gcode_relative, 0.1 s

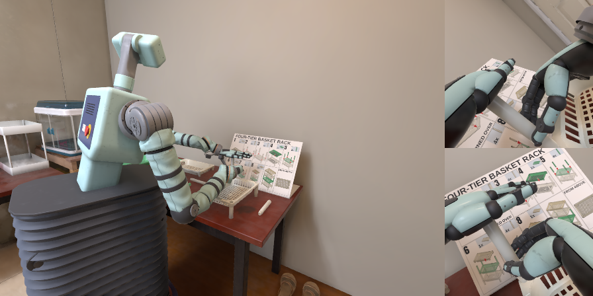R 602 -64 730, 38 87 -31, 92 -40 0, 12, tips 13 25 105, 20 50 105, 6 50 105. L 616 -79 749, 34 -33 -88, -62 62 -47, 24, tips 47 -87 62, 22 -118 84, 3 -129 86. Base. Camera -145 -852 1109, 63 74 -24, 76 -64 2

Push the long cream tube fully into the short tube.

T1 G91 G1 X0.7 Y-0.4 Z-1.6 A0.0 B0.0 C0.0 S0.0
T2 G91 G1 X0.3 Y-0.1 Z-3.2
